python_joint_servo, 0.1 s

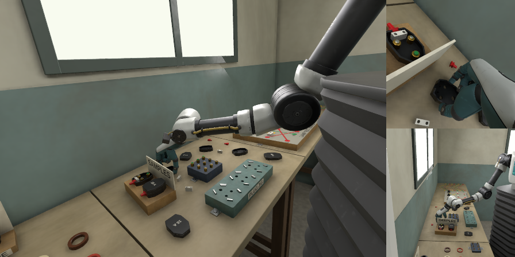R joints 19 10 63 -2 -47 18, 545 -344 19, 0 0 -100, 96 -30 0, 29, tips 15 16 125, 15 77 126, 6 43 75, -10 40 66, -21 39 60. Torso joints 455. Base. Camera 276 250 375, 24 -92 -30, -97 -22 -9
arm.servo_j([0.339, 0.168, 1.107, -0.029, -0.827, 0.307])
arm.gripper.move(0.029)
arm.move_thumb(0.015, 0.016, 0.125)
arm.move_index(0.015, 0.077, 0.126)
arm.move_middle(0.006, 0.043, 0.075)
arm.move_ring(-0.010, 0.040, 0.066)
arm.move_little(-0.021, 0.039, 0.060)
torso.move(0.455)
base.move(0.000, 0.000, 0.000)

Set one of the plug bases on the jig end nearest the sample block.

arm.gripper.move(0.012)
arm.move_thumb(0.016, 0.032, 0.122)
arm.move_index(0.016, 0.062, 0.123)
arm.move_middle(0.006, 0.043, 0.072)
arm.move_ring(-0.010, 0.040, 0.063)
arm.move_little(-0.021, 0.039, 0.058)
